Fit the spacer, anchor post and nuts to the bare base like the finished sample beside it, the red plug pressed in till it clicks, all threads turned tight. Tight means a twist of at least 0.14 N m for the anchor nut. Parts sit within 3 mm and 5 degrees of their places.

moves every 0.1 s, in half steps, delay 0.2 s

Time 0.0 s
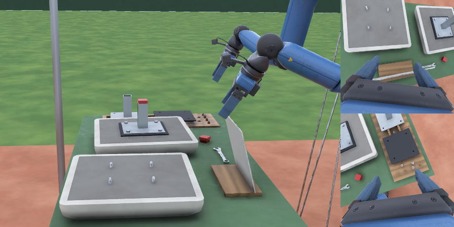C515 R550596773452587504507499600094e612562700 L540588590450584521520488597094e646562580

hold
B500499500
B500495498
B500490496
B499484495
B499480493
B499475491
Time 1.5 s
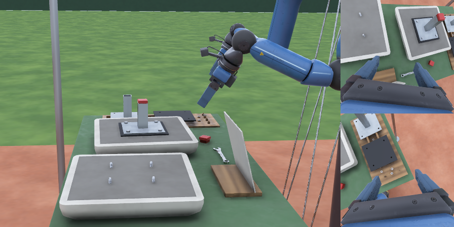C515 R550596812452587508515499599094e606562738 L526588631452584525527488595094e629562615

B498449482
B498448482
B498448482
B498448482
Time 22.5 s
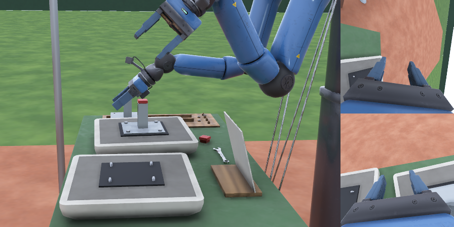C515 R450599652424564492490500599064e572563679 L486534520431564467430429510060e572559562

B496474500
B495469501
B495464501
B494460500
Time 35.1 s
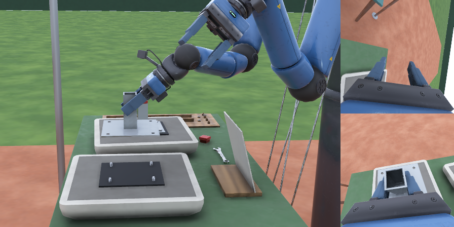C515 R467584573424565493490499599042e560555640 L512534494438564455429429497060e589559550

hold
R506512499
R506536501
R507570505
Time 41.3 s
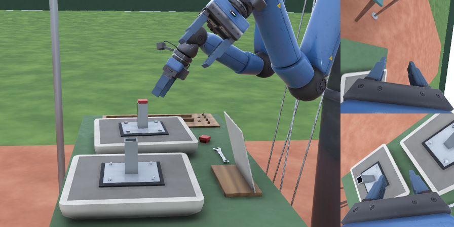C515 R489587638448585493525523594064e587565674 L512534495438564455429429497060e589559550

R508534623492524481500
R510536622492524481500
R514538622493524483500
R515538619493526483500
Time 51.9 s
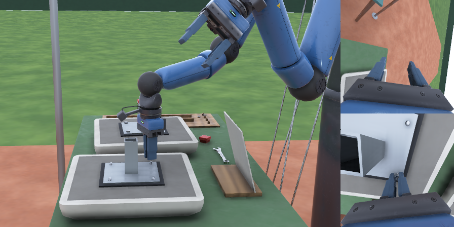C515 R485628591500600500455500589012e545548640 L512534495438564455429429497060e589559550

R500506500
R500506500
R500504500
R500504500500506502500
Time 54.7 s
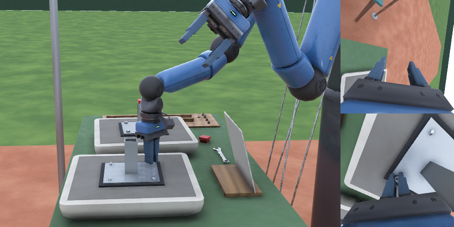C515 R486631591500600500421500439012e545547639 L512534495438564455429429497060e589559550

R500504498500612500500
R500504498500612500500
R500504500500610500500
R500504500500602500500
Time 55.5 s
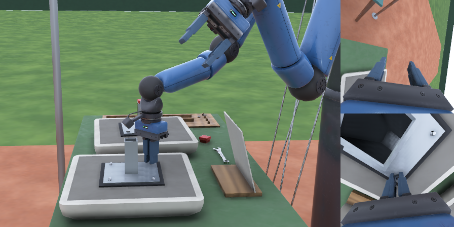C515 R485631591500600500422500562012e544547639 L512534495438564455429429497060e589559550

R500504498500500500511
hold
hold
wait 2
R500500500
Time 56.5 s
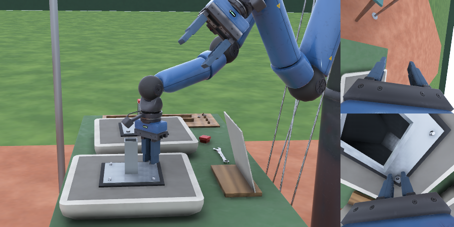C515 R485628591500600500422500562023e545548640 L512534494438564455429429497060e589559550

R520450571500490500500
R527456597500486500500
R532466614500484500500
R534474620502482498500
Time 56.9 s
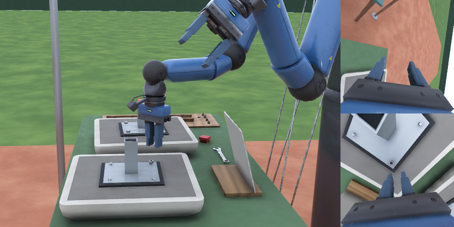C515 R489618605499600500417500556023e555557652 L512534494438564455429429497060e589559550

R534478622502480498500
R534482622500480500500
R534484622502478500500
R534486622502476500500
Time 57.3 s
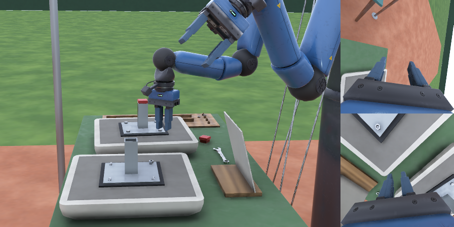C515 R496612632500600499410500544023e569563665 L512534495438564455429429497060e589559550

R534488622502476500500
R534490622502476500500
R534490622502474500500
R534490622502474500500
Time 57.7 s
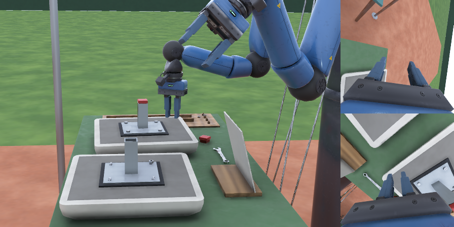C515 R504609658500600499404500527023e581565672 L512534495438564455429429497060e589559550

R534490622502474500500
R534492622502472500500
R534492624502472500500
R534492624502472500500
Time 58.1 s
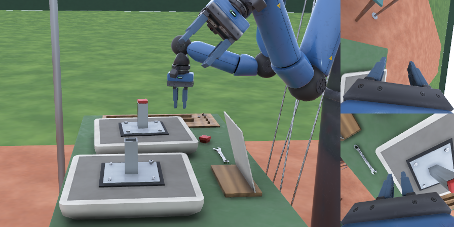C515 R511607684499600499400499507023e588565673 L512534495438564455429429497060e589559550

R534492624502472500500
R532492624502472500500
R534492624502474498500
R534492624502474498500
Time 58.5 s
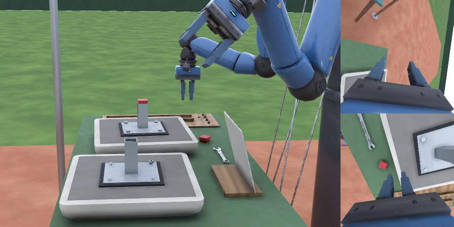C515 R518605711499600499401499486023e586565673 L512534494438564455429429497060e589559550

R534492624502474500500
R534492624502476500500
R534490622502476500500
R534490624502476500500
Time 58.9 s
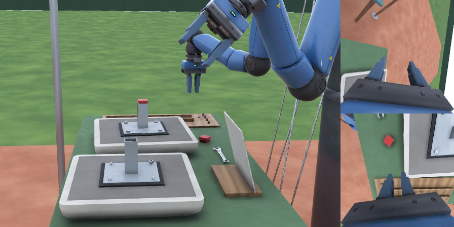C515 R525603737499600499405499468023e578564681 L512534495438564455429429497060e589559550

R534488624502478500500
R534488624502480500500
R534488624502480500500
R534486624502482498500
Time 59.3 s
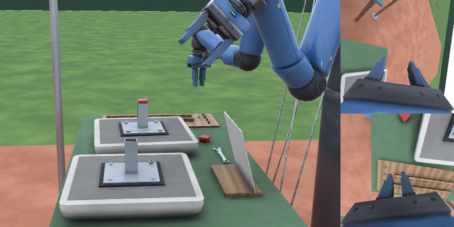C515 R532601764499600499412499452023e572560697 L512534495438564455429429497060e589559550

R533486616502486498500
R528486602502488500500
R522488579502490500500
R515490554502494500500
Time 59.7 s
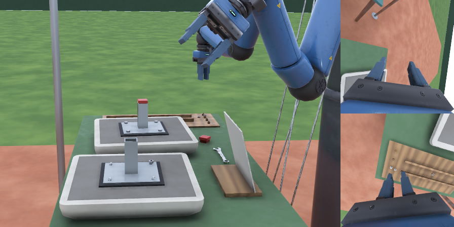C515 R539599788500600499418500443023e569552716 L512534495438564455429429498060e589559550

R510494529
hold
hold
R500500500
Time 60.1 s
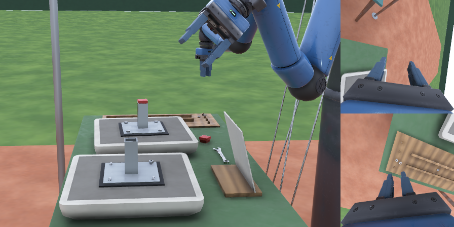C515 R541597796500600500420500440023e568549722 L512534495438564455429429497060e589559550

hold
R500502502 L500502500
R500512500e500512500 L500510500e500512500
R500524500e500526500 L500524500e500526500
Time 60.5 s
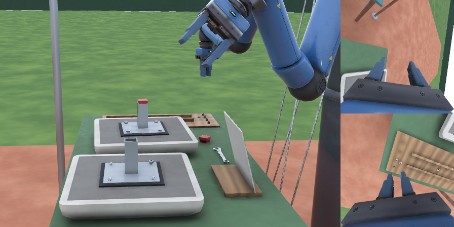C515 R541597796500600500420500441023e568549722 L512534494438564455429429497060e589559550

R500534498e500538500 L500536500e500536500
R500542500e502542500 L500544500e502542502
R500554500e502544498 L500552500e507546505
R500550500e502542498 L500548500e505544503
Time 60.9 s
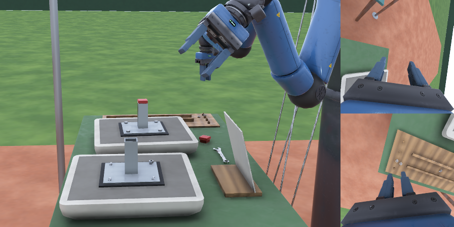C515 R541605796500600500420500441023e568556721 L512542495438564455429429497060e590566551

R500540500e502542500 L502540500e500540500
R500536500e500542500 L502538500e500540500
R502540500e500542500 L500540500e500540500
R502540500e500542500 L500540500e500540500
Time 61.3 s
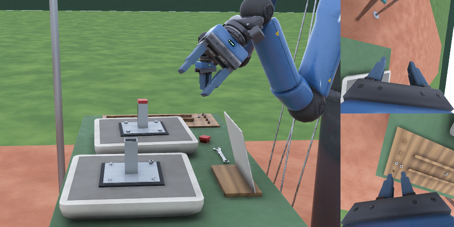C515 R541615796500600500420500441023e568565721 L512552495438564455429429498060e590576551

R500540500e500540500 L500540500e500540500
R500540500e500540500 L500540500e500540500
R500538500e500540500 L500538500e500540500
R500538500e500540500 L500538500e500540500
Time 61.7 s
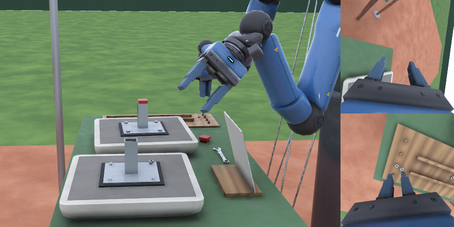C515 R541624796500600500420500441023e568574721 L512561495438564455429429497060e590585551

R500538500e500540500 L500538500e500540500
R500540500e500540500 L500540500e500540500
R500538500e500540500 L500538500e500540500
R500532500e500540500 L500532500e495538497
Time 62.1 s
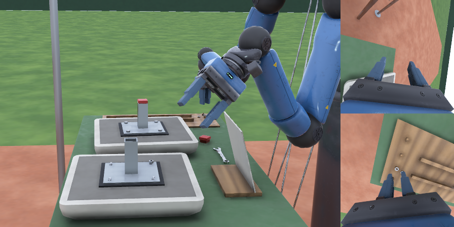C515 R541633796500600500420500441023e568583721 L512570495438564455429429497060e590593551

R500520500e500534502 L502520500e491530494
L502508500
hold
L500500500
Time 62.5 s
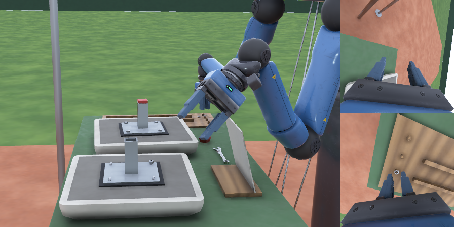C515 R541638796500600500420500441023e568590721 L512575495438564455429429497060e589600550

hold
hold
R502502500
R504504499
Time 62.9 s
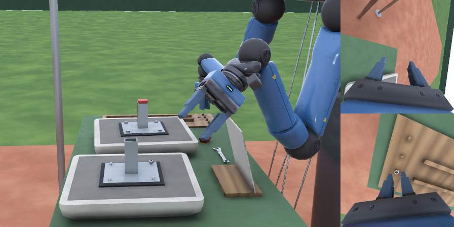C515 R541638796500600500420500441023e568590721 L512575495438564455429429497060e589599550

R504502501
hold
hold
hold
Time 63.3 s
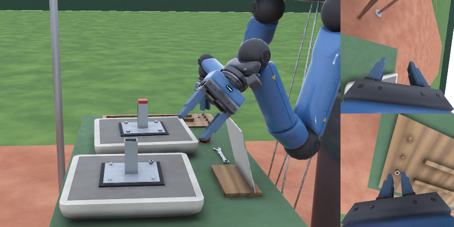C515 R542638796500600500420500441023e568590721 L512575495438564455429429497060e589599550

R500512498500500502500
R500524498
R502528498
R500526500
R500522500
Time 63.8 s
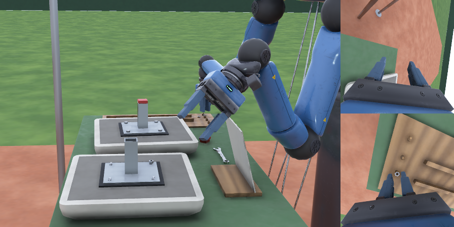C515 R542642796499600500420500441023e569590721 L512575495438564455429429497060e589599550

R500516500
hold
hold
hold
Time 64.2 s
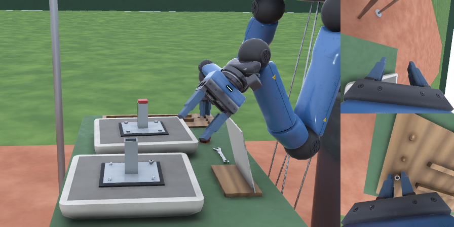C515 R542646796499600500420500441023e569590720 L512575495438564455429429497060e589599550

R500500500500500500477
hold
hold
hold
hold
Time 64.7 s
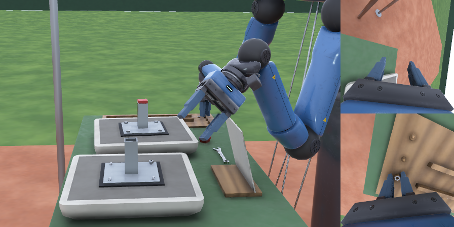C515 R542646796499600500420500441012e569590720 L512575495438564455429429497060e589599550

hold
R500490498
R500476498500498500500
R488462490499494506500
R468448472499488515500
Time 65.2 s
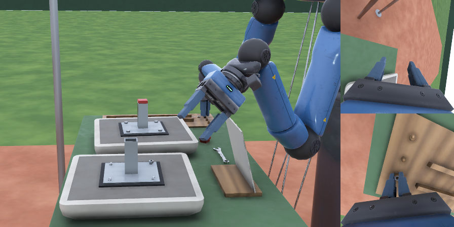C515 R542645796499600500420500440012e569590720 L512575495438564455429429497060e589599550

R448444451500480522500
R430444432501472528500
R417446420502466530500
R414448417504464530500
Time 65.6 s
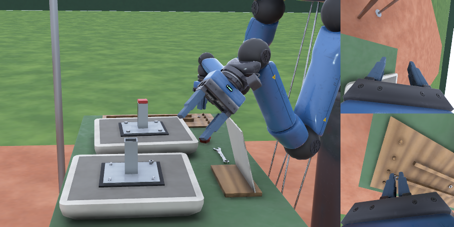C515 R533633788487599500428490431012e569594714 L512575495438564455429429497060e589599550

R416450415508462531500
R416454413510460533500
R418456412512460530500
R419456410516458529500
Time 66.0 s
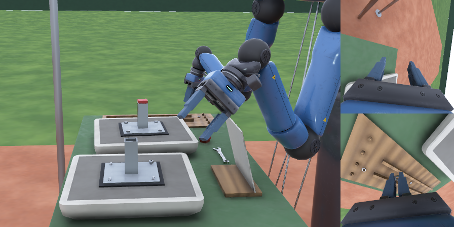C515 R515622769465594498453481414012e569599704 L512575495438564455429429497060e589599550

R419456408520456529500
R421456407524456528500
R425458407528456527500
R426458404529456525500
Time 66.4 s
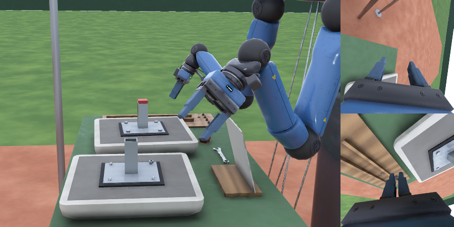C515 R497612749447585496487487402012e570602694 L512575495438564455429429497060e589599550

R426458404531456524500
R428460404535456524500
R432462403539458521500
R434462401540458519500
